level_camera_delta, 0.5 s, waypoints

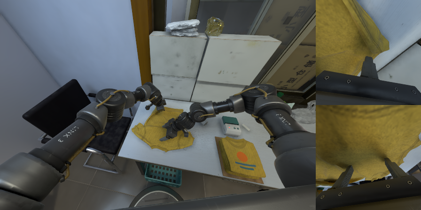R 34 631 359, -56 82 12, -20 0 -98, 90. L 38 607 563, 28 88 38, -21 -33 92, 0. Base. Camera 649, 0 71 70, 100 0 0

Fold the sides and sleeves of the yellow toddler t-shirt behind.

R500501500500500500500 L465468482489490499515 B500500500
